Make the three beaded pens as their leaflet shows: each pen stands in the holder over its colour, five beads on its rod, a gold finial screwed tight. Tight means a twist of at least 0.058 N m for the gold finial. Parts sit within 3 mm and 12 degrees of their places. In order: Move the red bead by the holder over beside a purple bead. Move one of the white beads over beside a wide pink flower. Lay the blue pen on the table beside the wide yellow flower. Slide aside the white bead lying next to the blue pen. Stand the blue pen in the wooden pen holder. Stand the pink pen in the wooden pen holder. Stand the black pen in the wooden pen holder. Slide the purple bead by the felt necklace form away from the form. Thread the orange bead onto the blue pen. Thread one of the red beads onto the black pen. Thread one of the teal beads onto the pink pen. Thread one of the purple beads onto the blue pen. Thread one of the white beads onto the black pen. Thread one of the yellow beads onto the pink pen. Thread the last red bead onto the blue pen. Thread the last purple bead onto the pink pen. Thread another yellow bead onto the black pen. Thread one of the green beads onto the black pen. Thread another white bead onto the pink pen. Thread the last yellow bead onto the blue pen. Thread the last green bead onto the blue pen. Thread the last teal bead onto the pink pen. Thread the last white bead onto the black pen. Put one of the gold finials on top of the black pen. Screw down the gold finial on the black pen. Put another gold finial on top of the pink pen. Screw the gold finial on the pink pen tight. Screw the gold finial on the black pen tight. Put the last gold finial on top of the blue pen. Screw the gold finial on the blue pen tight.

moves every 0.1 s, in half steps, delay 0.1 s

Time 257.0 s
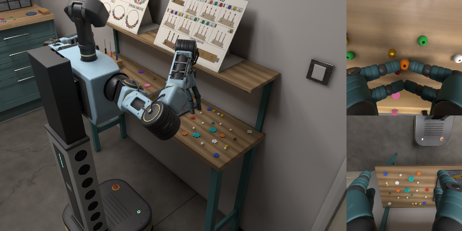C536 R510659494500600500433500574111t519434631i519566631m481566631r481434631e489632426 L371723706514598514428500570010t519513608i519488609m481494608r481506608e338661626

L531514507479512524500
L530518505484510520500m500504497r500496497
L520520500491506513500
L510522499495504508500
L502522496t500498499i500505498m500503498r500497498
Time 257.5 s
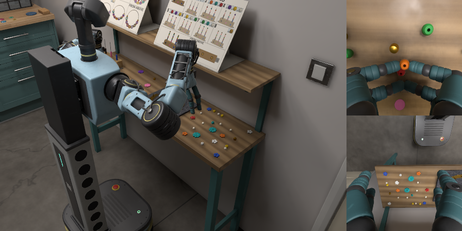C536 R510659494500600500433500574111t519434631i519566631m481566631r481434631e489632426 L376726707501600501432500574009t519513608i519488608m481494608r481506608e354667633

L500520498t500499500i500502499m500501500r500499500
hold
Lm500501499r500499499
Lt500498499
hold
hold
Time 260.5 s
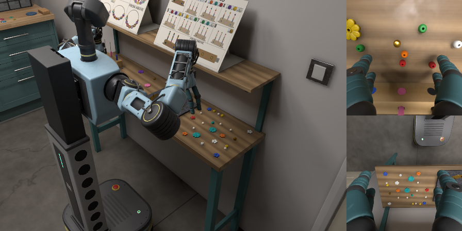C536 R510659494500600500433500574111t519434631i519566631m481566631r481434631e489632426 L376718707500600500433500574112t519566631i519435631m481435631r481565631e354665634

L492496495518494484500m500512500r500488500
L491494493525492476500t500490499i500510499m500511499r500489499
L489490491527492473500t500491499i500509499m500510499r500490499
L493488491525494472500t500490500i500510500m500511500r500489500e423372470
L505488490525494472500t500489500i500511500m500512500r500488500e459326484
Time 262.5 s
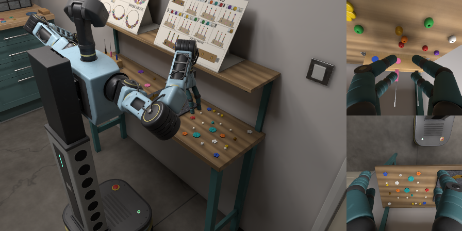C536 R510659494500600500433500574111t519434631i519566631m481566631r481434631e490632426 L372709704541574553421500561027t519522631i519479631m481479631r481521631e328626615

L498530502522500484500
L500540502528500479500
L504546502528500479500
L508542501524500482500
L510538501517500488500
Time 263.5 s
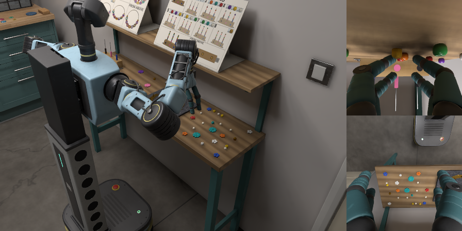C536 R510659494500600500433500574111t519434631i519566631m481566631r481434631e489632426 L373720705551554566421500561028t519522631i519478631m481478631r481522631e320651609

hold
Lt500496500i500503500m500504500r500496500
Lt500495500i500510500m500506500r500494500
Lt500495500
Lt500495500i500504500m500506500r500494500
Lt500495500i500503500m500505500r500495500
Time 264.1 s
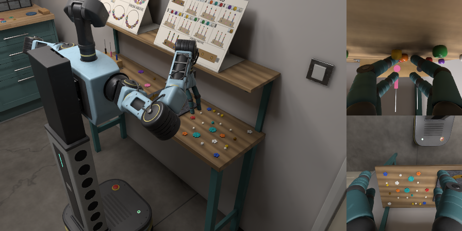C536 R510659494500600500433500574111t519434631i519566631m481566631r481434631e490632426 L373720705551555566421500561017t519518631i519485631m481483631r481517631e320651609

Lt500497499i500504499m500505498r500495498
Lt500494497i500510496m500509496r500490496
Lt500495498i500510497r500493497
Lm500505498r500495498
Lr500498499
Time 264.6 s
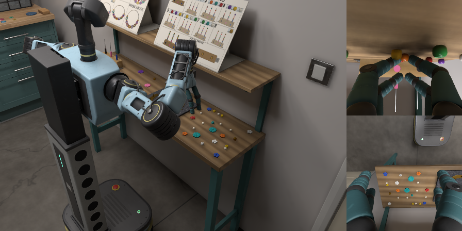C536 R510659494500600500433500574111t519434631i519566631m481566631r481434631e490632426 L373720705551555566421500561010t519513630i519488631m481492629r481508629e320651609

Lm500502500
Lt500495498r500498499
Lt500494498i500509496
Lm500503499r500497499
hold
L500494498t500495498m500502499r500498499
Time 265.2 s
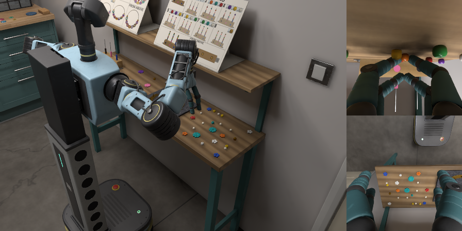C536 R510659494500600500433500574111t519434631i519566631m481566631r481434631e490632426 L373720705551555566421500561009t519514631i519488631m481493629r481507628e320651609

L500482496i500508497m500501500r500499500
L503468494500504498500t500496499i500507497
L513450491502508498500m500500499
L529434489502514498500i500506498m500500499r500499500
L552420487502524498500
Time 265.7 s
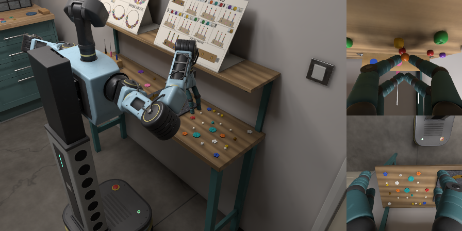C536 R509659494500600500433500574111t519434631i519566631m481566631r481434631e490632426 L374715705553554565422500563010t519514631i519488631m481493629r481507629e319648608

L570410485502530496500i500507498m500501500
L582406486503536494500i500508497r500499499
L588406485505538494500t500494498i500509496m500503499r500497499
L594410484505540494500m500503499
L598416482505538494500r500498499
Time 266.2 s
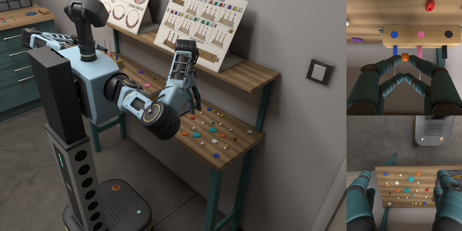C536 R510659494500600500433500574111t519434631i519566631m481566631r481434631e490632426 L391695701569551551440500580009t519514631i519488631m481493629r481507629e321640610

L604424483503538494500t500495498
L608430483503538494500
L614434482503540494500
L600444484503534494500
L567464489502524496500
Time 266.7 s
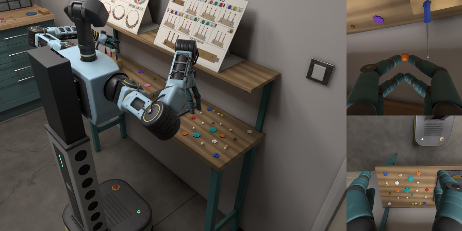C536 R510659494500600500433500574111t519434631i519566631m481566631r481434631e489632426 L414681698582548531464500593009t519514631i519488631m481493628r481507629e327641618

L531482493
hold
L500496496500500498500
hold
hold
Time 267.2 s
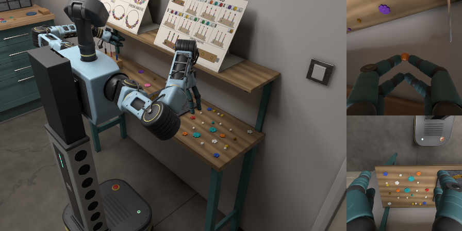C536 R510659494500600500433500574111t519434631i519566631m481566631r481434631e490632426 L418679697584547527469500595009t519514631i519488631m481493628r481507629e328642620

hold
B496506500
B487517500
B477529500
B471538499
B469541499
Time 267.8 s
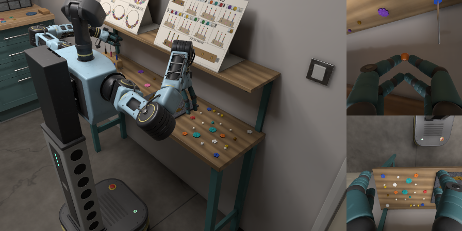C536 R500660495499600500433499574111t519434631i519566631m481566631r481434631e476632428 L408678698584547528469500595009t519514631i519488631m481493628r481507629e315642622

B471538500
B477529500
B487517500
hold
hold
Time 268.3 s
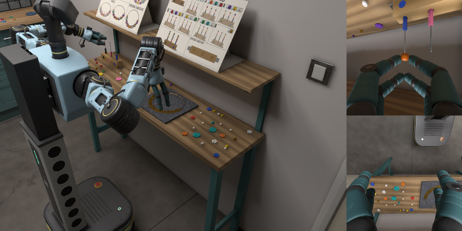C536 R479659499500600500433500574111t519434631i519566631m481566631r481434631e459632431 L387679702584546527469500595009t519514631i519488631m481493628r481507629e299642625

hold
hold
hold
hold
hold
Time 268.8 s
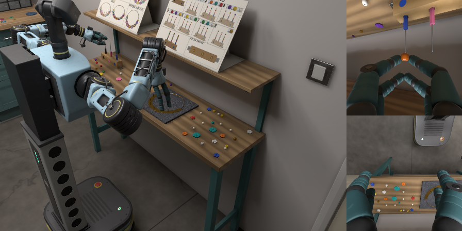C536 R480659499500600500433500574111t519434631i519566631m481566631r481434631e460632431 L389679702584547527469500595009t519514631i519488631m481493628r481507629e299642625

hold
L530498521
L558498546
L582498567
L585498569
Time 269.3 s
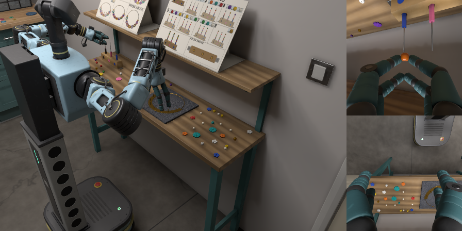C536 R480659499500600500433500574111t519434631i519566631m481566631r481434631e460632431 L394679706584547527469500595009t519514631i519488631m481493628r481507629e306646631

L563498549
L534496526502498500500
hold
L500496500
hold
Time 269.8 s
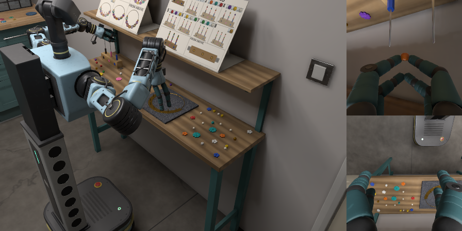C536 R480659499500600500433500574111t519434631i519566631m481566631r481434631e460632431 L404678715584547527469500595009t519514631i519488631m481493628r481507629e314649637

hold
L503504490498484504500
L506506483497468508500
L509504475495458508500
L511502471495454508500
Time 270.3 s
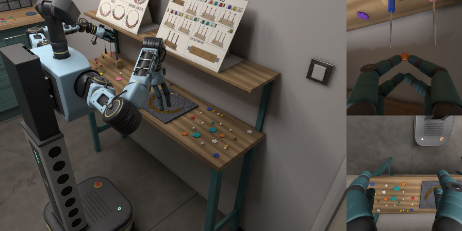C536 R480659499500600500433500574111t519434631i519566631m481566631r481434631e460632431 L405680714579550535459500591009t519514631i519488631m481493628r481507629e311648635

L513502471495452508500
L511502475495454506500
L508500483498466504500
hold
Lt500497500i500506498m500499501r500500501
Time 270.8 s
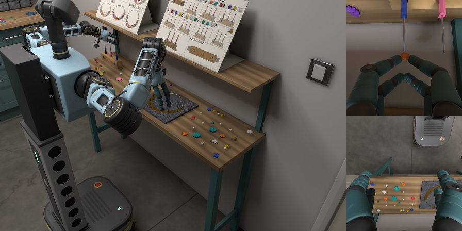C536 R481659499500600500433500574111t519434631i519566631m481566631r481434631e460632431 L406681709563555555435500576009t519513631i519489630m481493628r481507629e310647634

Lt500498500i500505498r500501501
hold
Lt500497499
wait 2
L498500498
L498502498
L498504498
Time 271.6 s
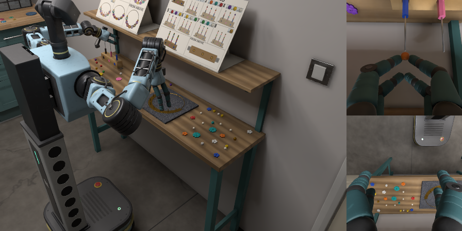C536 R480659499500600500433500574111t519434631i519566631m481566631r481434631e460632431 L406681709562555556433500574010t519514631i519489630m481492629r481508630e310647634

L498506498
hold
hold
hold
hold
L498518498
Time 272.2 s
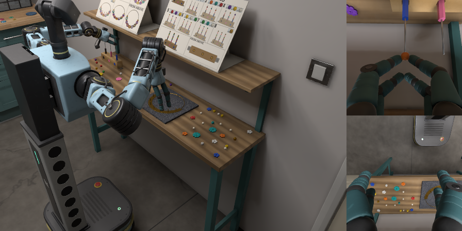C536 R480659499500600500433500574111t519434631i519566631m481566631r481434631e460632431 L406682709562555556433500574010t519514631i519489630m481492629r481508630e310647634

L498536498
L498552498
L500556498500498498500
L498554498
L498550498
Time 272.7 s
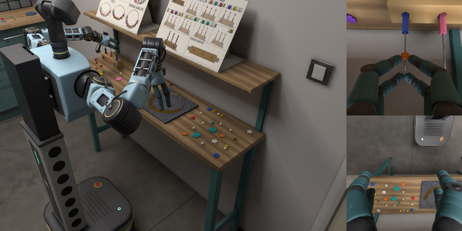C536 R480659499500600500433500574111t519434631i519566631m481566631r481434631e460632431 L406690709562554556433501574010t519514631i519489630m481492629r481508630e310648634

L498542498
L498534498
hold
L498510498i500504499
Lt500499500i500501500
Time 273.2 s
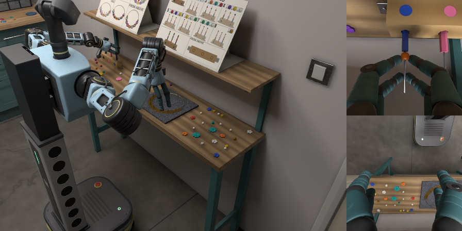C536 R480659499500600500433500574111t519434631i519566631m481566631r481434631e460632431 L406698709562554556433501574010t519514631i519489631m481492629r481508630e311650635

Lt500501500i500499500m500499500r500501500
Lt500504500i500497500m500496500r500504500
Lt500505500i500495500m500494500r500506500
Lt500506500i500494500m500491501r500509501
Lt500503500i500495500m500492501r500508501
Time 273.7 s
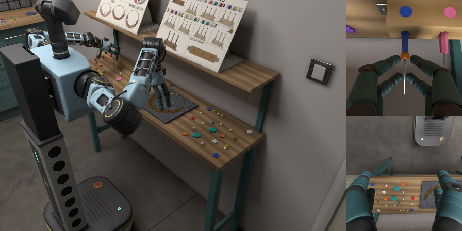C536 R480659499500600500433500574111t519434631i519566631m481566631r481434631e460632431 L406698709562554556433501574020t519519632i519484631m481487630r481513630e311650635

Lt500501500m500494501r500506501
L496498496
L484496484t500499500i500499500
L465494470500502500500t500502499i500497500m500496500r500504500
L449496465500504502500
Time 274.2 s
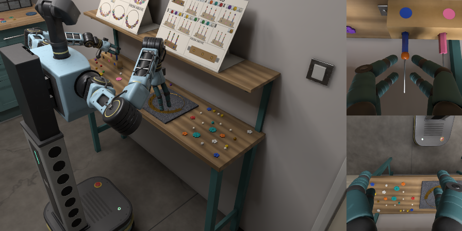C536 R480659499500600500433500574111t519434631i519566631m481566631r481434631e460632431 L405698708562554556433501574024t519520631i519481631m481481631r481519631e310649635

L439502466498510504500t500502500
L434514479493518507500
L426524496491524511500
L423534510491530513500
L418536518491536513500
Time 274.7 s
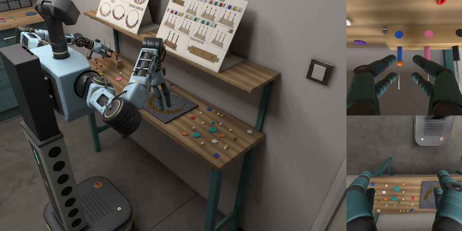C536 R480659499500600500433500574111t519434631i519566631m481566631r481434631e460632431 L390702704565560546442500581028t519522631i519478631m481478631r481522631e302644628

L420538520491540513500
L424534520493540513500
L448522513495528510500
L471510505
L490502499500506502500
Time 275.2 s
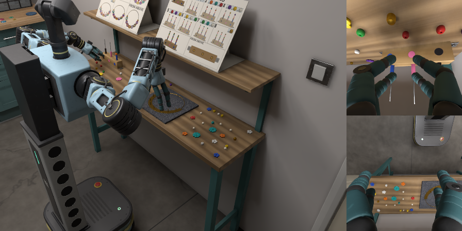C536 R480659499500600500433500574111t519434631i519566631m481566631r481434631e460632431 L377708707568568528461501592028t519522631i519478631m481478631r481522631e303645629

hold
hold
hold
hold
L502518498505500490500
L502536498508500483500
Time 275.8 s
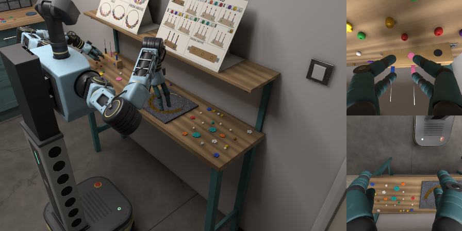C536 R480659499500600500433500574111t519434631i519566631m481566631r481434631e460632431 L377708707568568527462501593028t519522631i519478631m481478631r481522631e303646629

L502548500510500477500
L500546502510500479500
L500540502508500483500
L502532500505500488500
L502524500
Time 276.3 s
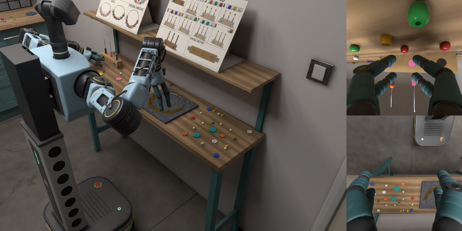C536 R480659499500600500433500574111t519434631i519566631m481566631r481434631e460632431 L378717707577556530463501593028t519522631i519478631m481478631r481522631e305648631

L502520500
L502512500
hold
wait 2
Lt500495500i500510500m500510501r500490501
hold
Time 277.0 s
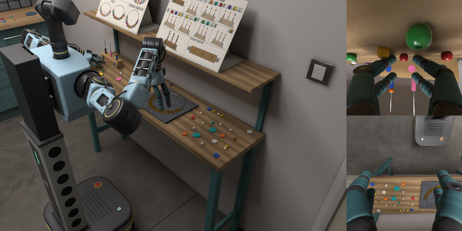C536 R480659499500600500433500574111t519434631i519566631m481566631r481434631e460632431 L378720708578555531463500593028t519522631i519478631m481478631r481522631e307650632

Lt500494500i500505500m500506500r500495500
Lt500494500i500504500m500504500r500496500
Lt500494500
Lt500497498i500506498m500506498r500493498
Lt500495497i500511496m500511496r500489496
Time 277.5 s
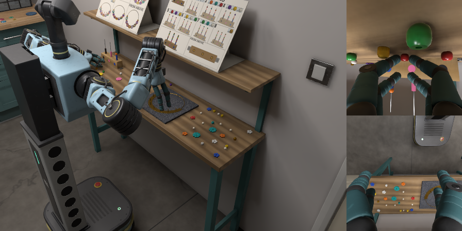C536 R480659499500600500433500574111t519434631i519566631m481566631r481434631e460632431 L378720708578555531463500593012t518514632i519486631m481487631r481513631e307650632

Lt500498499i500507498m500506498r500494498
Lt500497499
Li500505498
hold
hold
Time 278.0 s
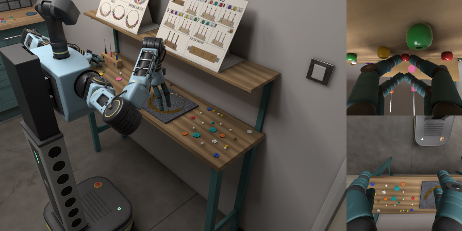C536 R480659499500600500433500574111t519434631i519566631m481566631r481434631e460632431 L378720708578555531463500593011t518515631i519488631m481493629r481507629e307650632

L498486498t500497499i500504499
L498470496i500503499m500499500r500500499
L504446496502504498500
L516424498502510496500t500498499
L534404501503520494500m500501500
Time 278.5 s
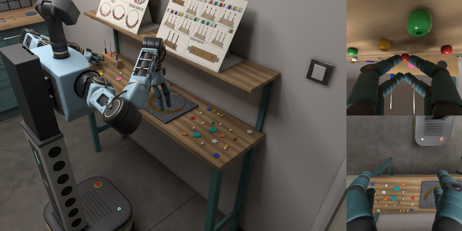C536 R480659499500600500433500574111t519434631i519566631m481566631r481434631e460632431 L378717708578554531463500593011t518515631i519488631m481492629r481507629e306649631

L548390503503526494500m500501500r500500501
L558380506501532492500
L562376506501534492500
L566374507501536490500
L562380506501534492500
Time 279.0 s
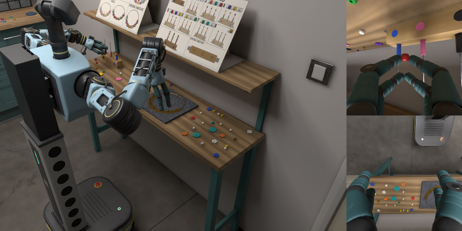C536 R480659499500600500433500574111t519434631i519566631m481566631r481434631e460632431 L389692708585550515483500599011t518515630i519488631m481492630r481508630e310648634

L544412502501524494500i500505498
hold
hold
hold
hold
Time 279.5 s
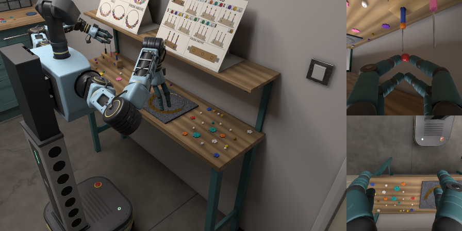C536 R480659499500600500433500574111t519434631i519566631m481566631r481434631e460632431 L396679709588547503496501600011t518515630i519488631m481492630r481508630e315649638

L500498498500500498500
hold
hold
hold
B500504500
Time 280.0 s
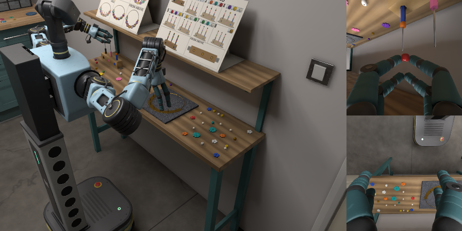C536 R480659499500600500433500574111t519434631i519566631m481566631r481434631e460632431 L396679709588547503496501600011t518515630i519488631m481492630r481508630e315649638

B500514500
B499529500
L493504505500500500500 B498542500
L489506509 B498550500
B499552499
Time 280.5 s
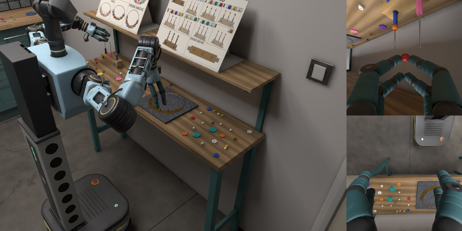C536 R471660509499600500433499574111t519434631i519566631m481566631r481434631e449632443 L387679718588547503496500600011t518515630i519488631m481492630r481508630e304649650

B499548499
B499539500
B499526500
B500512500
hold
